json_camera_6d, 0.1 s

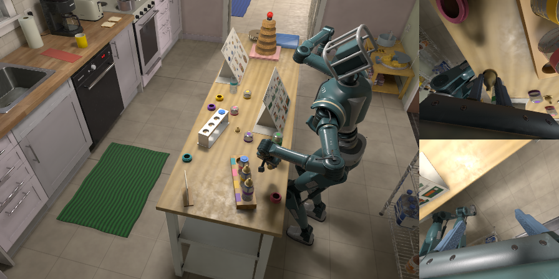R 742 -523 2127, 0 74 67, 56 -56 61, 110. L 315 129 1621, 29 45 85, -74 -45 49, 25. Base. Camera 1297, 0 -74 -67
{"right": {"position": [0.742, -0.523, 2.127], "rotation": [-0.827, -0.377, 0.417, 0.562, -0.557, 0.611], "gripper": 0.110}, "left": {"position": [0.315, 0.129, 1.621], "rotation": [-0.604, 0.770, -0.205, -0.744, -0.452, 0.493], "gripper": 0.025}, "base": [0.000, 0.000, 0.000]}

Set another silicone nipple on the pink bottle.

{"right": {"position": [0.742, -0.523, 2.128], "rotation": [-0.827, -0.377, 0.417, 0.562, -0.557, 0.611], "gripper": 0.110}, "left": {"position": [0.278, 0.103, 1.596], "rotation": [-0.582, 0.785, -0.213, -0.761, -0.434, 0.483], "gripper": 0.022}, "base": [0.000, 0.000, 0.000]}
